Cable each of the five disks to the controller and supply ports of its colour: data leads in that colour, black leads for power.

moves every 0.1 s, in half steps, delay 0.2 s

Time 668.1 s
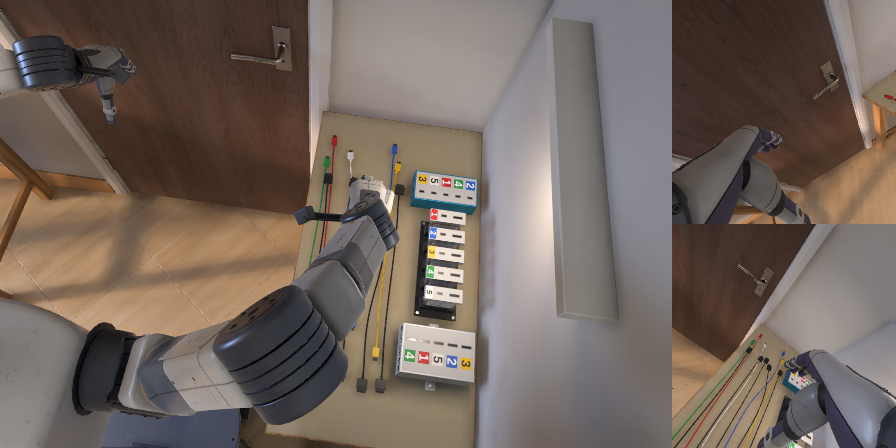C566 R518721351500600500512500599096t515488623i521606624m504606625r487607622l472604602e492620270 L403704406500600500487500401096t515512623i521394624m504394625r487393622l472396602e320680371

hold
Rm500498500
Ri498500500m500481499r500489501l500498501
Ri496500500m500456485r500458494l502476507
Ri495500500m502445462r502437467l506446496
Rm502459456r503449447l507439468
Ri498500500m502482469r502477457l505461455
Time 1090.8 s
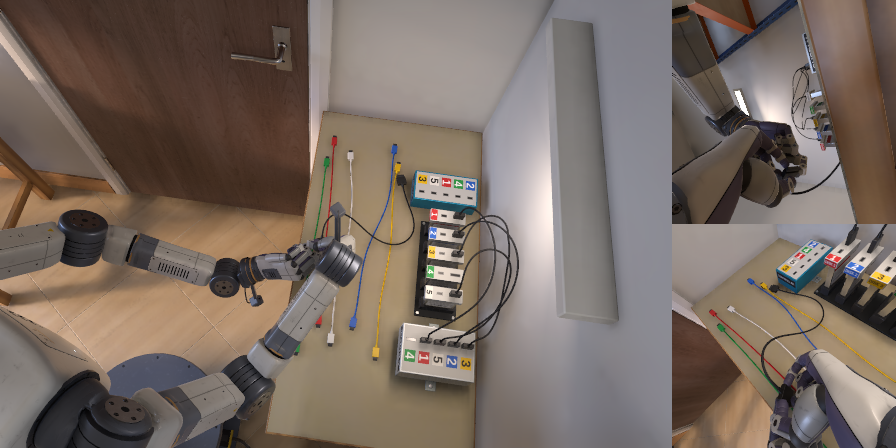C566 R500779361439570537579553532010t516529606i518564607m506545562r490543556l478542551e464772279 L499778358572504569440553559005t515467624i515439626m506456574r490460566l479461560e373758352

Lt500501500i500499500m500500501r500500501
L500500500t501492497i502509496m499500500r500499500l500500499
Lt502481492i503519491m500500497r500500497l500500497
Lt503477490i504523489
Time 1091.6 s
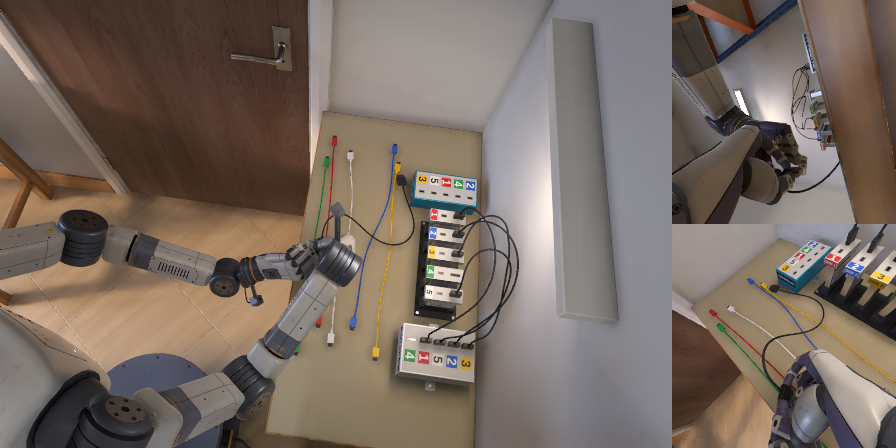C566 R500779361438570537579553532010t515529606i519564607m506545562r490543556l478542551e464772279 L499778358572504569440553559000t515462623i517444624m506456570r490460562l479461555e373758352

hold
Lm500500497r500499497l500500498
hold
Lm500500497l500499499
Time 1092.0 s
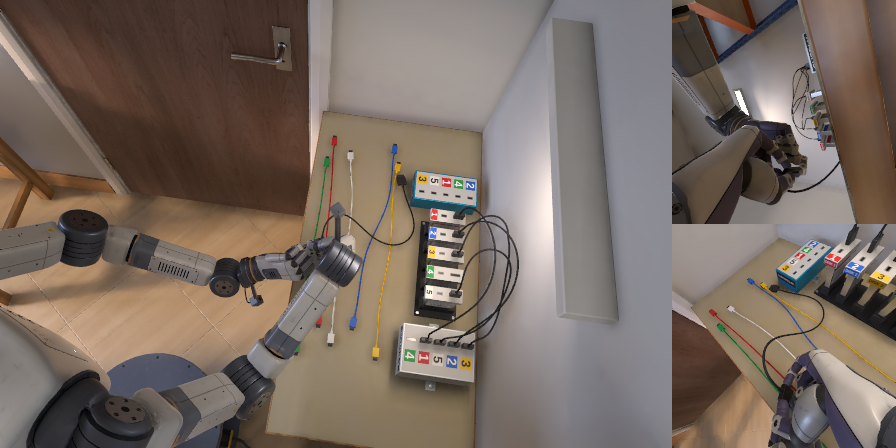C566 R500779361438569537579553532010t515529606i519564607m506545562r490543556l478542551e464772279 L499778358572504569440553559000t516462623i518444624m506456567r491460559l479460553e373758352

Lr499499499l500499499
hold
Rt501504498i500494497 Lt503479491i503521490m500499499r499499499l500499499
Rt500501499i500498499 Lt503480492i503520491r500499499
Rt500499500i500501500 Lt503481492i503519491
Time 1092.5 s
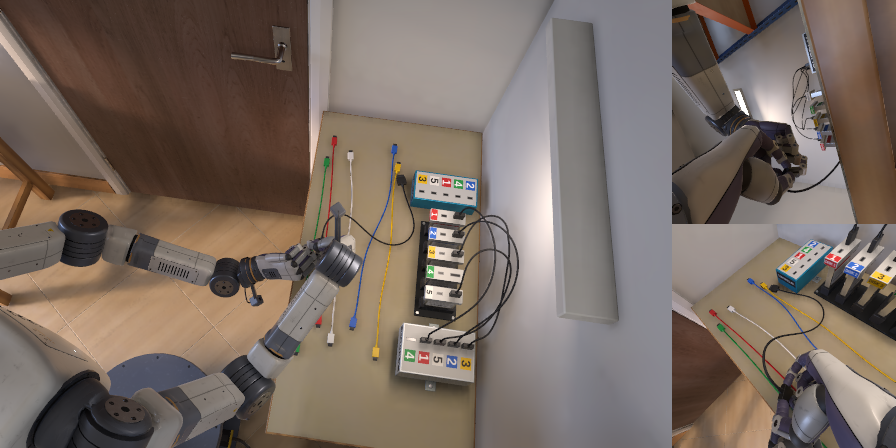C566 R500779361438569537579553532010t515529606i518564607m506545562r490543556l478542551e464772279 L499778358572504569440553559000t516462623i517444624m506456564r490459557l479459552e373758352

Rt499496500i500503500 Li504518492r500499499
Rt499494501i500505500 Lt503482493
Rt500493500i499507500m500499505r500498504l500498504
Rt501495500i499507500m500498507r500499504l500499503 Lt505484494i493518491
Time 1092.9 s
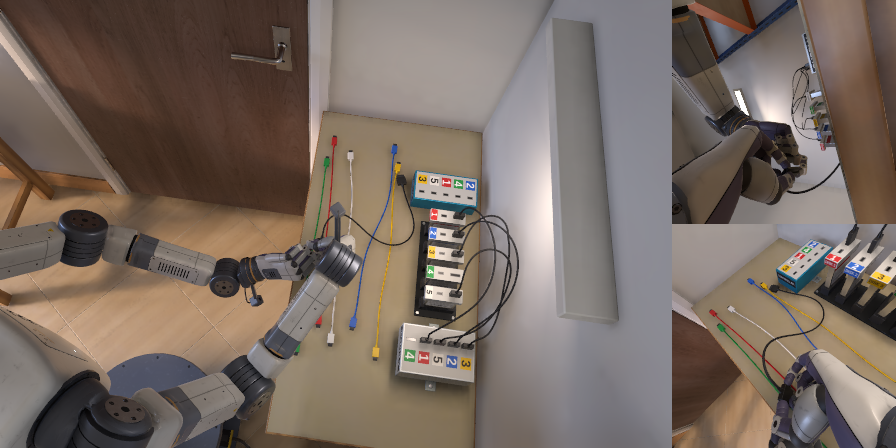C566 R500779362439570537579553532014t515527606i518567607m506545562r490543556l478542551e464772279 L499778358572504569440553559000t515461622i524445624m506455563r490458556l478459551e373758352

Rt501496499i499503500m500499509r500498507l501498506 Lt504493498i492504498
R497500499t501497500m500500508 Lt504502501i495496502m500500501r500500501l500500501
R507490491502498499500m500501507r500500504l500500503 Lt508508504i497490505m500501503r500501502l501501502
R518476480505498496500i500499500m500501506r500500502l500500502 Lm500501504r500501503l501501503
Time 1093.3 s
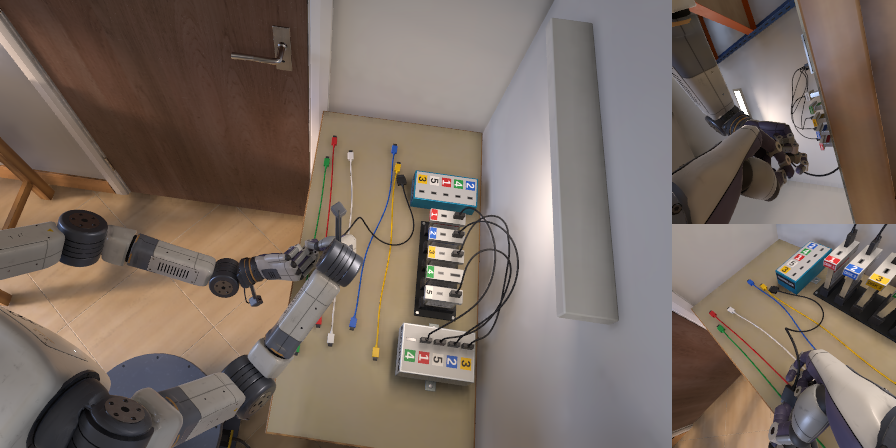C566 R501778361439570537579553532022t516521606i517574607m506543569r490541562l478540556e465771279 L499779358572504570439553559000t507450618i519458619m506455563r490457556l478459551e373758352

R523468461513496489500m499500506r500500502 Lt509506504i498491504m500501504r500501503l501501503
R518470448522494481500m500500502 L503496501
R505482442532492472500t500501500m500499499r500500501l501500501 L504482500495502498500t505499501i500501500
R491494443536490467500r500500501 L507464502489506494500t505497500i500502500r500500501
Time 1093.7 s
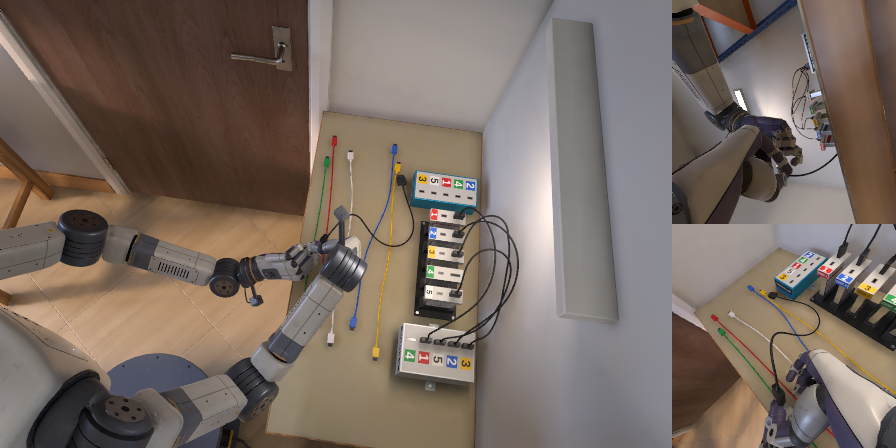C566 R504773356442571540581546536023t517520606i517573607m506544577r490540565l478539559e466773273 L499778358572504569440553559000t511457622i517450623m506456567r490459560l479460554e373758352

R480504450533490470500 L510440503481510490500t504501502i499497502m500500506r500501506l500501505e501478525
R478510461528492474500m500500499 L514422503475514486500t504500502i499499502e503472531
R483512472522494481500e450520438 L517410504470516484500t505499502e504468533
R486510480518496485500e468512446 L519404505467518483500t504495499i501504499
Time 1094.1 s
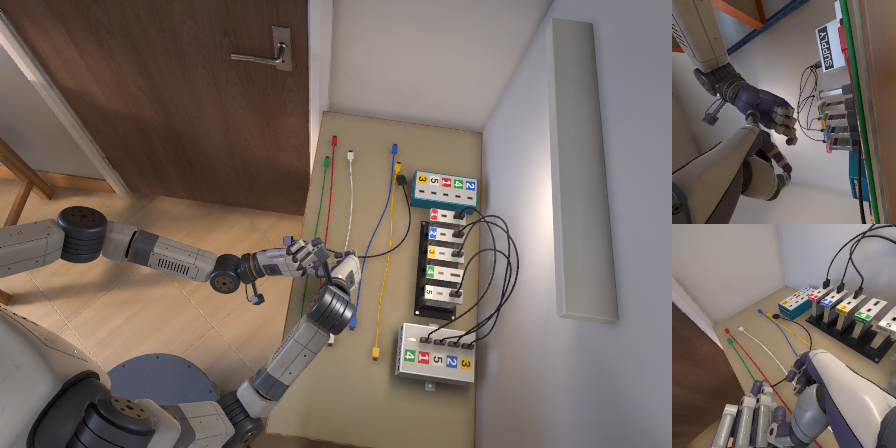C566 R503772346454571553585519549022t517521606i517573607m506543575r490540566l479539559e455780257 L501770358575507565445561557000t511458623i517448625m506457571r490460563l479461557e373754356

L512428504476514488500t503485495i502514495m500500498r500500498l500500498
Lt502492498i501507498m500500497r500500497l501500497
L500496500t502495499i501505499m500500497r500500497
Lt502496499i501504499m500500497r500500497l501499497
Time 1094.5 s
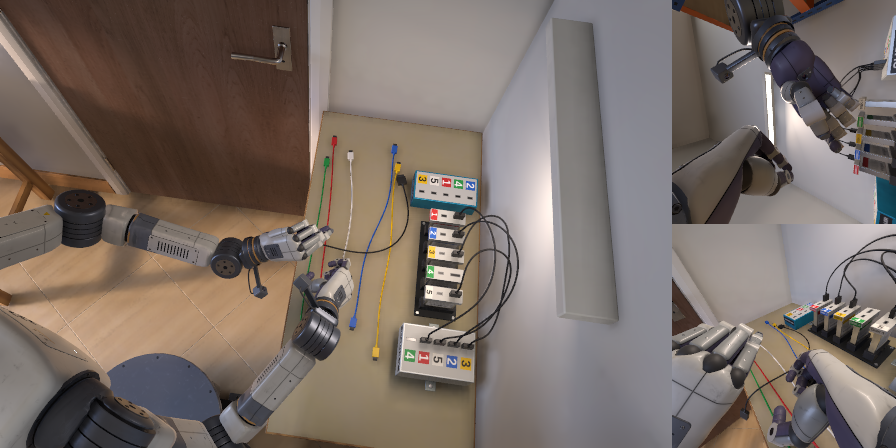C566 R501774343459570559585506552022t517521606i517573607m506543574r490540566l479539559e451782250 L504754358583511555457576549000t513457624i516448626m506456573r490460565l478461558e374750360

R500500500 L500500500500500500500t502496499i501503499r500499498l500499498
Lt502496498m500500499r500499499l500499500
Lm500500501r500500501l500500501
Lt501497499i500501500m500500502r500500502l500501502
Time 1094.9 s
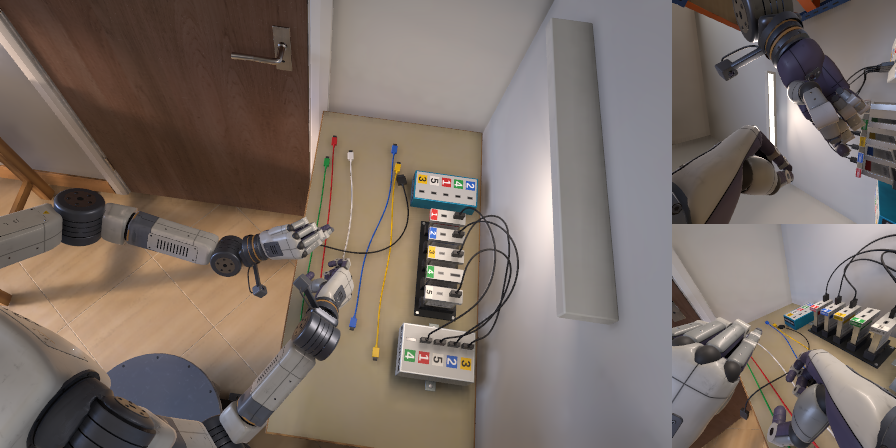C566 R501774343459570559585506552022t517521606i517573607m506543574r490540566l479539559e451782250 L504754358583511555457576549000t513459625i517448626m506456569r490459561l479460555e374750360

Lt501498499m500500502r500500502l500501502
Lt501496498i500501499m500500502r500500502
Lt502494498i501504499m500500501r499500500
Lm500500498r500500498l500499499
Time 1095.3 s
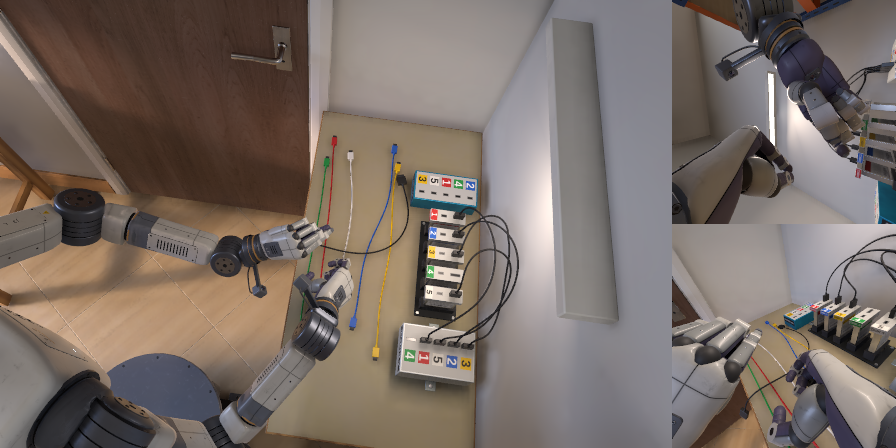C566 R501774343459570559585506552022t517521606i517573607m506543574r490540566l479539559e451782250 L504754358583511555457576549000t513460625i517448626m506456571r490459563l479461557e374750360

Lt501495499i500501500m500500498r500500498
Lt501494498i500503499m500500498
Lm500500499r500500499l501500499
Lm500500499l501500499
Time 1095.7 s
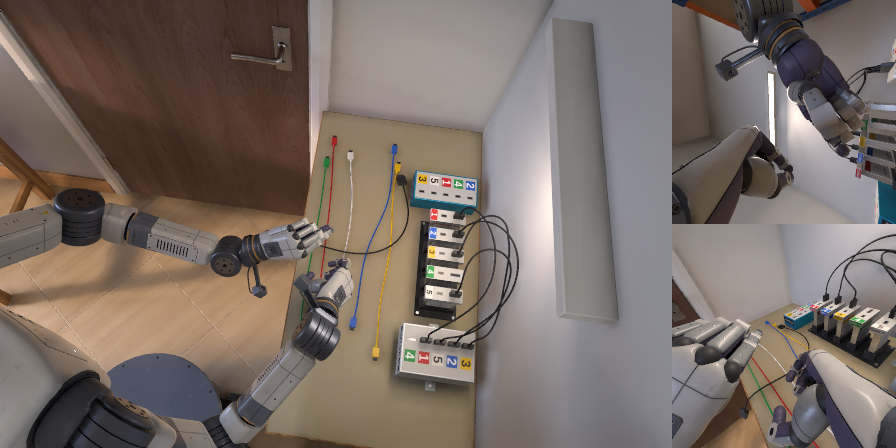C566 R501774343459570559585506552022t517521606i517573607m506543574r490540566l479539559e451782250 L504754358583511555457576549000t514460624i518449626m506456570r490459562l478460557e374750360

Lt502495498i501503499m500500499r500499499
Lm500500499l500500499
Rt500500501i500501502 Lt501495498
Rt500496508i498507510 Lt501496499i500500499
Rt502485515i498519516 Lt501496499m500500501r500500501l500500501
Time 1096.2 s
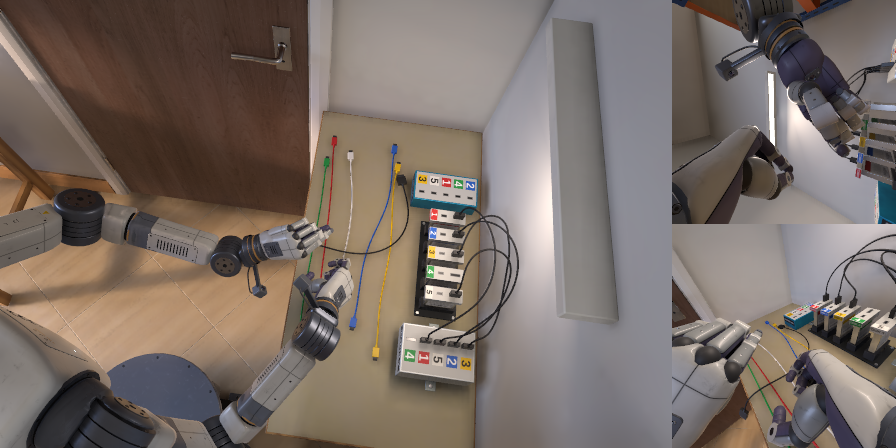C566 R501774343459570559585506552022t517521607i517573608m506543574r490540566l479539559e451782250 L504754358583511555457576549000t514460624i518450625m506456569r490459561l479460555e374750360

Rt501474516i499524514 Lt501497499i500499500m500500502r500501501
Rt500472508i500523505 Li500498500r500501502l501500502
Rt498483502i501514500 Lm500500502
Rt497492499
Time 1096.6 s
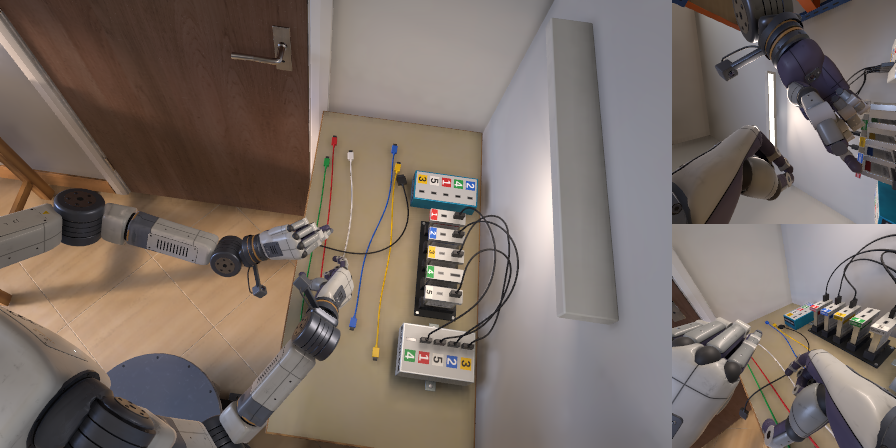C566 R501774343459570559585506552060t518496624i515599625m506543574r490540566l479539559e451782250 L504754358583511555457576549000t514461624i518450625m506456570r490459562l478460556e374750360

Li500499500
hold
Rt500504501i500497501
Rt500516501i500488502 L499498503503502501500t501499499i500496501
L495496508505504502500t501506500i500489502m500500502r500500502l500501501
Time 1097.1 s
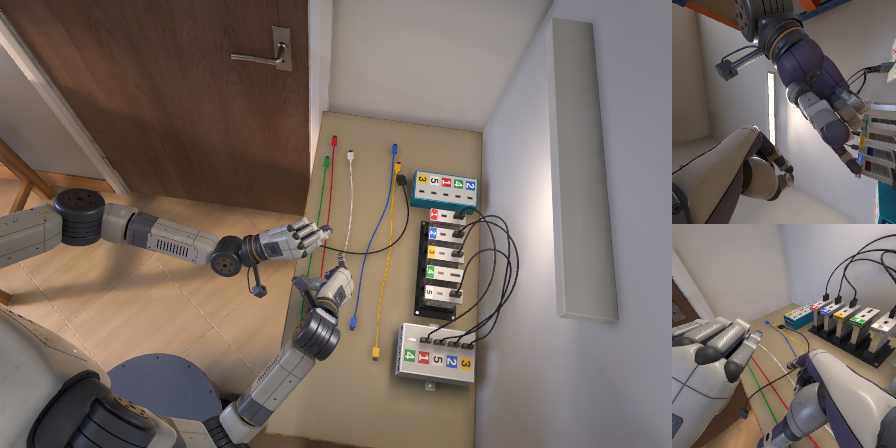C566 R501774343459570559585506552071t515488623i515606624m506543574r490540566l479539559e451782250 L504754358583511555457576549000t514461624i518451625m506456571r490459563l479460557e374750360

Rt500512500i500486500 L491492516508506503500t500512500i499483502m500500503l500500502
Rt500511500i500489500 L489490521510506505500t500512500i497483501r500500502l500500502
Rt500514500i500489500 L486486525513508506500t500507500i497490499l500500501
Rt500514500i500488500 L484484530516510507500r500500501
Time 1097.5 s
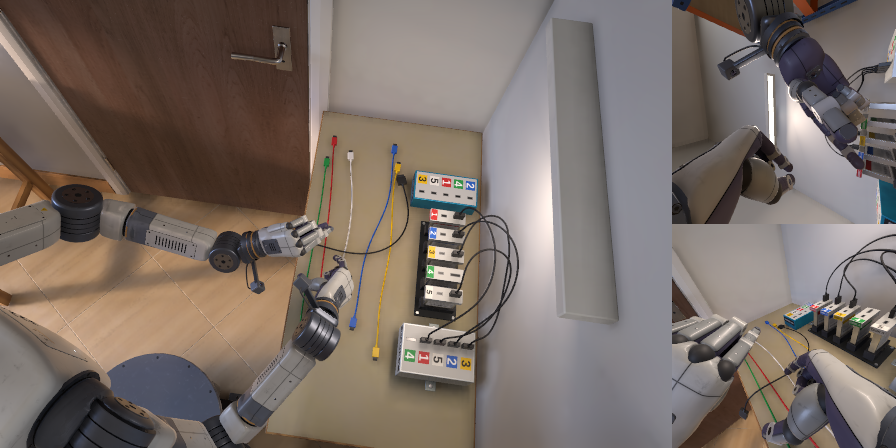C566 R501774343459570559585506552047t515505624i515590625m506543574r490540566l479539559e451782250 L503753360584510553458573553006t514469624i518440627m506457574r490460565l479460559e372747364

R498502501499500498500t500511500i500488500 L482484531518510508500t501500500
R494502502499498496500t500507500i500489500 L482484531518510508500t501499500
R486506503494496490500t500502499i500496499m500500499 L482486531516510507500
R479512506488492485500t500498500i500498500m500501500 L480484531516510507500
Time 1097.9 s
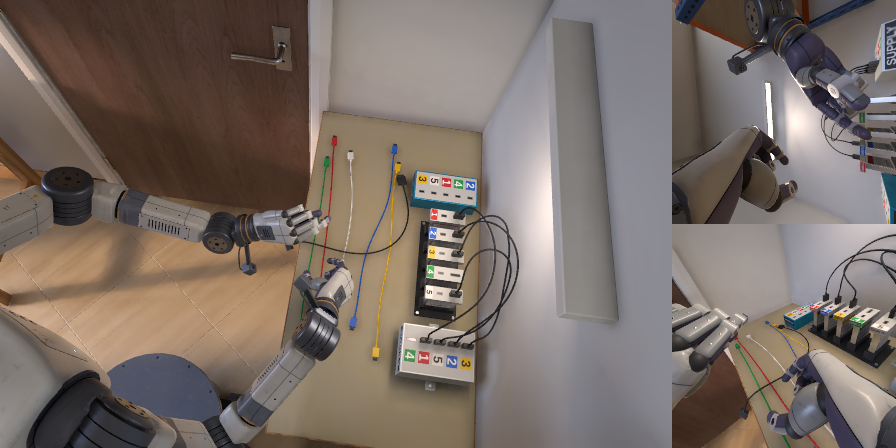C566 R501774343459570558585506552024t515520625i515575626m506543574r490540566l479539559e450782250 L500750365587509549458565564014t514473624i515433626m506456574r490460566l479461559e368740372

R469518510482490477500t500503499i500495499m500500499 L480484531516510509500t500499500
R460522513478486470500t501512498i501487498m500500498r500500498l500500498 L479484534518510508500
R452526514473484463500t500501500i500499500m500500501r500499500l500500501 L479482534517510506500e484442532
R451526517472482461500t499498501i499504501m500500501r500500501l500500501 L478482532516508507500e483444528
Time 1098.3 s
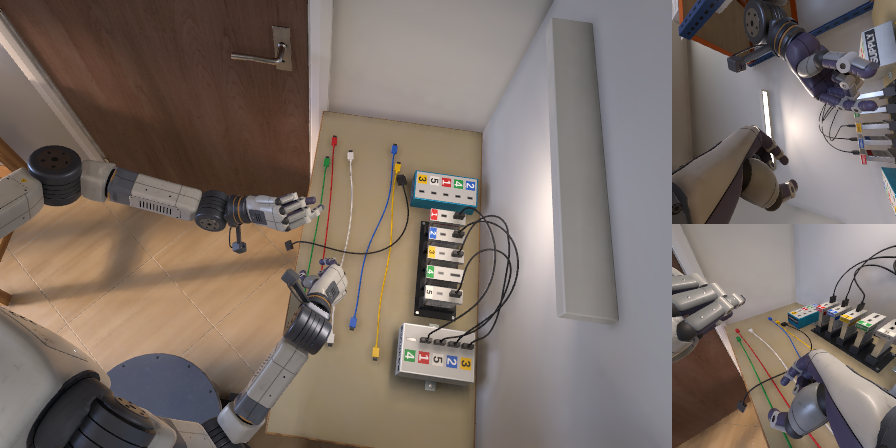C566 R496777344465580549582501557019t515523624i516569625m506544574r490540566l479539559e451782249 L496747372590508544460555573012t515472624i515433626m506456574r490460566l479461559e364731379

R452526519470482462500t499495501r500500501l500500501 L478482532516508507500e486444525
R450526521470482462500 L476484533516508507500
R451528523470482462500 L474484534516506507500
R451528523470480462500 L472484532514506508500
